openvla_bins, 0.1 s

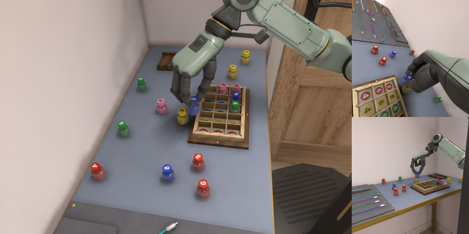R 48 -51 684, 1 73 68, -87 35 -36, 13, tips 19 41 148, 31 74 150, 8 72 149, -13 51 67. Base. Camera 574, -8 -70 -71

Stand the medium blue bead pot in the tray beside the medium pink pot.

141 117 137 128 128 128 0 128 128 128 128 128 128 128 128 128 128 128 128 128 128 128
